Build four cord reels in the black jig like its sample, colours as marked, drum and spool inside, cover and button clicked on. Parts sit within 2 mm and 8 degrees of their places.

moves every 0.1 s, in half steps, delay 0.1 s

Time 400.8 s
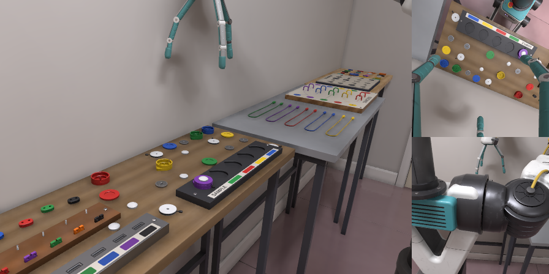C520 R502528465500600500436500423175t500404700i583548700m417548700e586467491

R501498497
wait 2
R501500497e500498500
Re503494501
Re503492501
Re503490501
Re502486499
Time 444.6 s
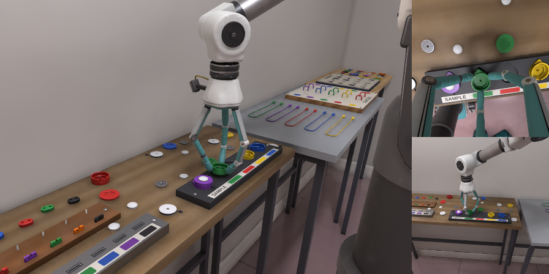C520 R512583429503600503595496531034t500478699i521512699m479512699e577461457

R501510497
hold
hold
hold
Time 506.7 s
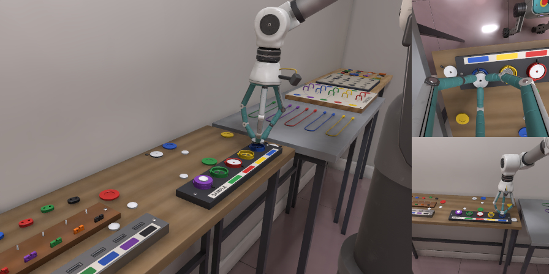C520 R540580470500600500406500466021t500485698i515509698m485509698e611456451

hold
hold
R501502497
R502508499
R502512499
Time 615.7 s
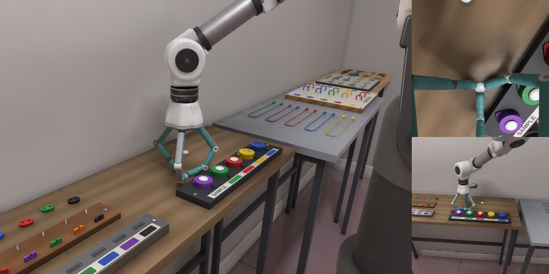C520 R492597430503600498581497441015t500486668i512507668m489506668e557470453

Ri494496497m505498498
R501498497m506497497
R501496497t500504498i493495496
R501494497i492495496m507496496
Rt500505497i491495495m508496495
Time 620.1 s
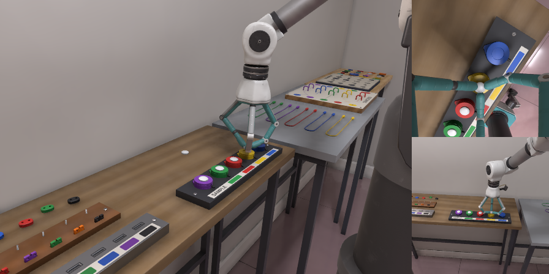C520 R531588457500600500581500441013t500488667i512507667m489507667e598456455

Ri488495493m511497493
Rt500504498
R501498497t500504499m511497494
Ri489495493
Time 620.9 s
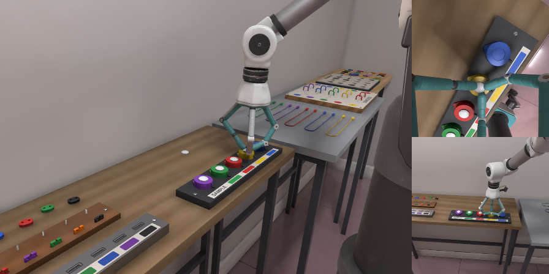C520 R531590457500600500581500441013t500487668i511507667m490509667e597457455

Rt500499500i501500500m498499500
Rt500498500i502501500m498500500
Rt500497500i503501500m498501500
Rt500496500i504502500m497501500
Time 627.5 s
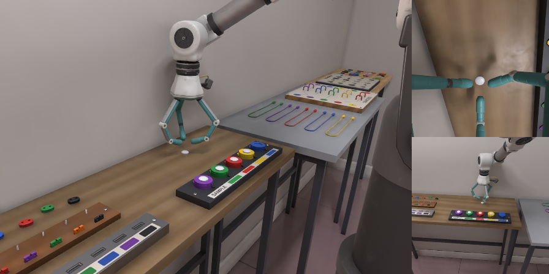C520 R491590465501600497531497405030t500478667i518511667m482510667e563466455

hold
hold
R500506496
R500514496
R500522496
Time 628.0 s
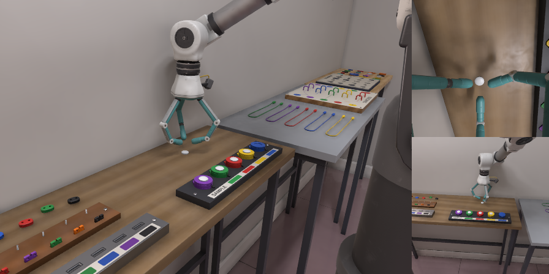C520 R491590465501600497531497405030t500478667i518511667m482510667e563466455

R501524497
R501524497
R501524497
R501520497
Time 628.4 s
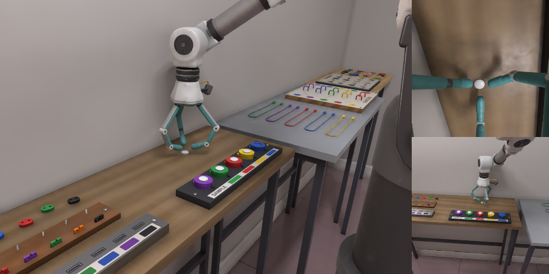C520 R491594465501600497531496405030t500478667i518511667m482510667e561468454

R501514497
hold
R501502497
hold
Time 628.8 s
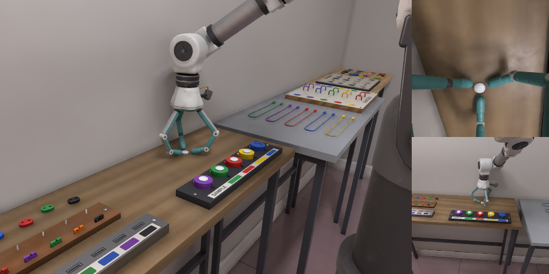C520 R491597465501600497531496405030t500478667i518511667m482510667e561470454

R501498497
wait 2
Rt500504500i496498500m504498500
hold
Rt500504500i496498500m504498500
Rt500504500i496498500m504498500
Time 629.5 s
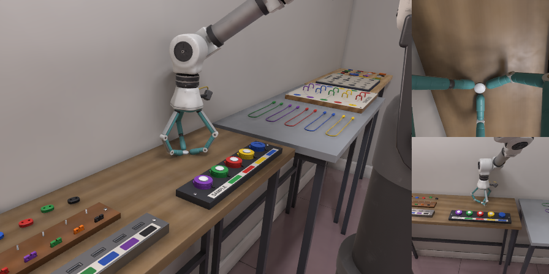C520 R491597465501600497531497405022t500483667i515509667m485509667e560470454

Rt500504500i496498500m504498500
Rt500504500i496498500m504497500
Rt500500501i500499500m501499500
Rt500503498i496497497m504497497
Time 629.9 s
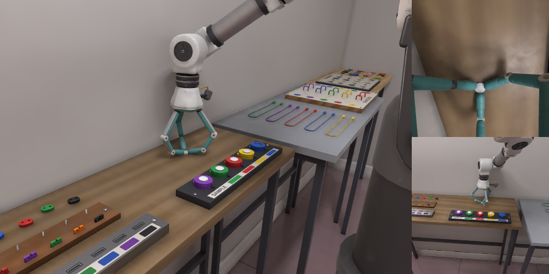C520 R491597465501600497531497405014t500486667i512507668m489507668e560470454

Rm504498497
R501498497t500504498i494497497m505497497
R501496497
R501494497t500505498i494496497m506496497
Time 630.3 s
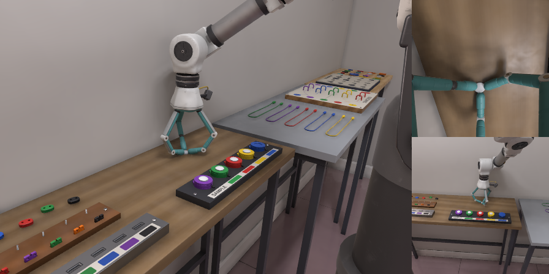C520 R491597465501600497531497405013t500487666i511507667m489507667e560470454

R501494497i494495497
R501492497t500506497i493495496m508495496
R501492497
R501492497t500508496i491495495m509494495
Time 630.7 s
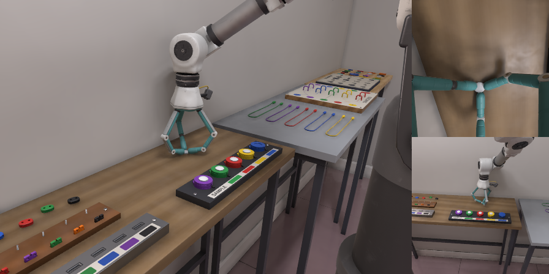C520 R491597465501600497531497405013t500487667i511507667m489507667e561470454

R501492497
R501492497t500509495i490494494m510493494
Ri489493494m511493493
hold
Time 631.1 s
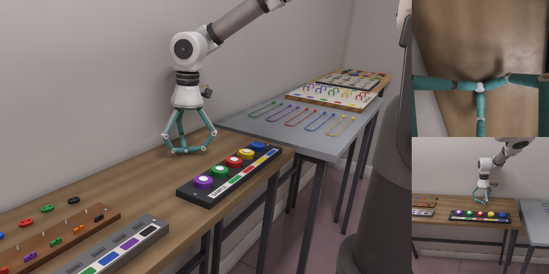C520 R491596465501600497531497405013t500487667i511507667m489507667e561470454

hold
R501494497t500511493i487492492m513491492
R501492497t500512493i486491491m514491491
R501484497t500513493m514490491
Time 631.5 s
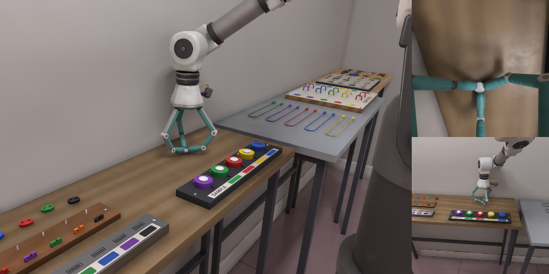C520 R491596465501600497531497405013t500487666i511507667m489507667e561470454

R501478497t500513492i485490490m515490490
R502466496t500514492i484490490
R508456497t500515491i484489489m516489489
R531448499i483489489m517488488e535466513
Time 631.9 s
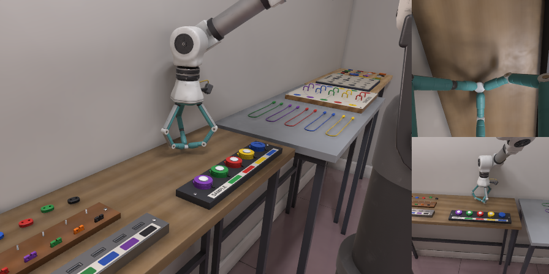C520 R491592465501600497531497405013t500487666i511507667m489507667e562468455

R556448502502500499500
R581462504t500516490i482488488m518487487
R594478506503502501500
R603490507
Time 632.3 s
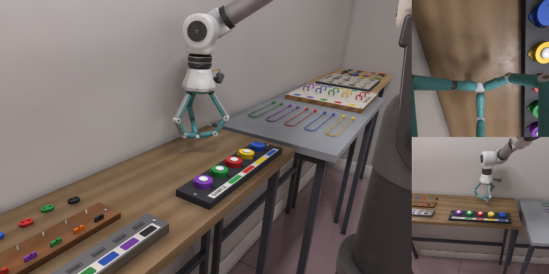C520 R500585466501600498531497405013t500487666i511507667m489506667e570462457

R604496506
R604498506
R604498506
R604498506502500499500
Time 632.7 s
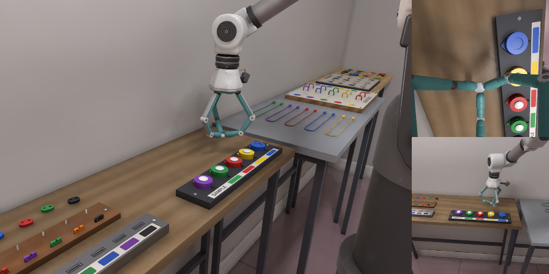C520 R517585468500600498530498405013t500487666i511507667m489506667e585458457

R603496507
R599498505503498501500
R591500505
R566506502
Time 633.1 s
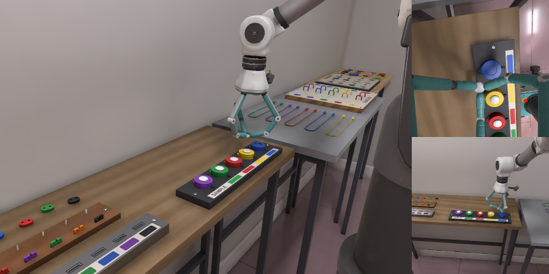C520 R534585469500600500531499405013t500487666i511507667m489506667e600456455

R536510500
R513510499
hold
hold
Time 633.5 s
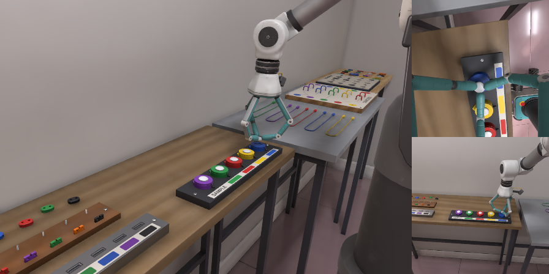C520 R540587470500600500531500405013t500487666i511507667m489506667e605455453

hold
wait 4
R498496497
hold
hold
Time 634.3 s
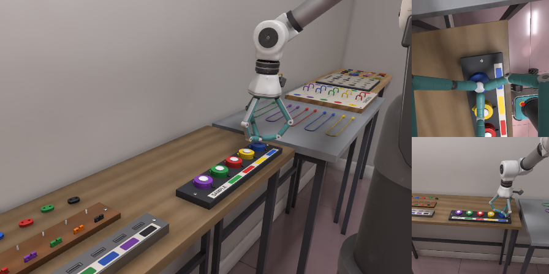C520 R540587470500600500531500405013t500487666i511507667m489506667e605455453

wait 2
R502506496t500515491i484488490m516488489
R502514496t500513492i486489491m514489490
R502516496t500512493i487490492m513490491
R501512497i488490492m512490492
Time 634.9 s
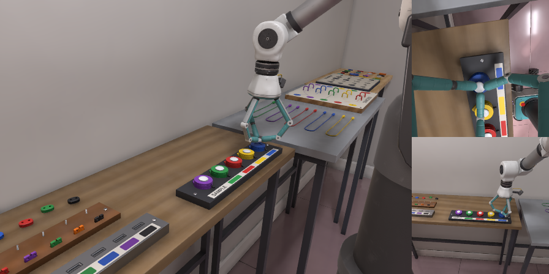C520 R540588470500600500531500405013t500487666i511507667m489506667e605456453

Rt500511494i489491493
Rm511491493
Ri490491493
hold
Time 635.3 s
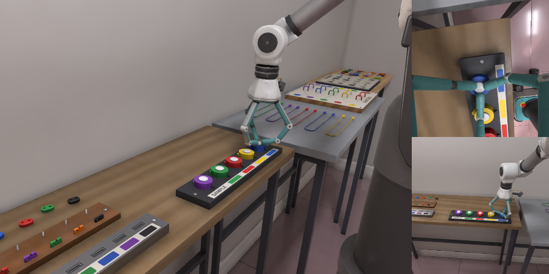C520 R540590470500600500531500405013t500487667i511507667m489506667e604456453

Rt500510494
Ri490492494m510491493
Rt500505497i495496497m505496497
Rt500501500i499500500m501500500
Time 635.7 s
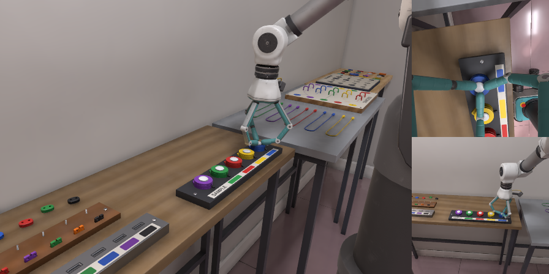C520 R540590470500600500531500405013t500486667i511506667m489506667e604456453

Rt500499500i501501500m499501500
Rt500498500i502501500m498501500
Rt500497500i503501500m497501500
Rt500497500i504502500m496502500
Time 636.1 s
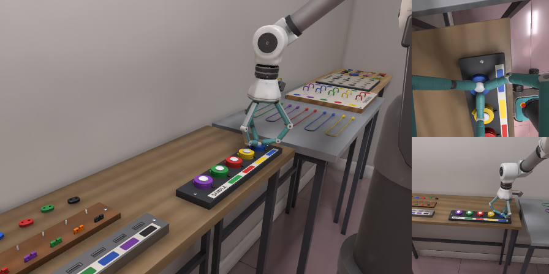C520 R540590470500600500531500405016t500485667i512507667m488507667e604456453

Rt500498501
hold
R501496494
R501492494
R501486497
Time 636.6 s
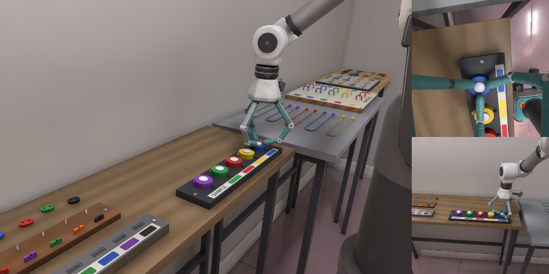C520 R540590470500600500531500405023t500482668i516509667m484508667e604456453

R501480497
R501480497
hold
hold
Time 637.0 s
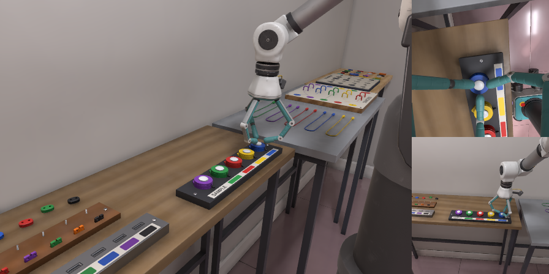C520 R540588470500600500531500405023t500482668i516509667m484509667e605456453

hold
hold
R501496497t500505500i496498500m504498500
hold
Rt500505500i496498500m504498500
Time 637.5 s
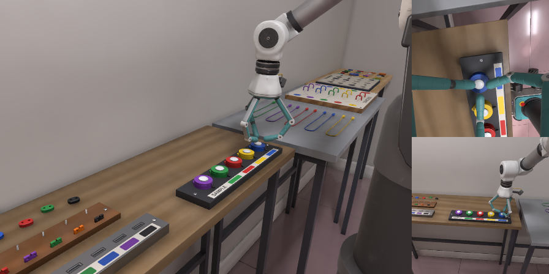C520 R540587470500600500531500405018t500485668i514508667m486507667e605455453

Rt500505500i496498500m504498500
Rt500505500i496498500m504498500
Rt500505500i496498500m504498500
Rt500505500i496497500m504498500
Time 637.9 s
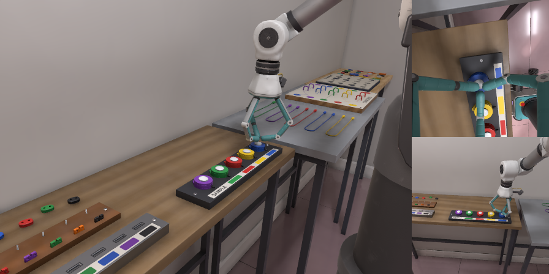C520 R540587470500600500531500405006t500492668i509505667m491505667e605455453

Rt500505500i496497500m504498500
R499500498i496497500m504498500
R499508498t500502499i498499499m502499499
R497514499t500504497i496498497m504498497
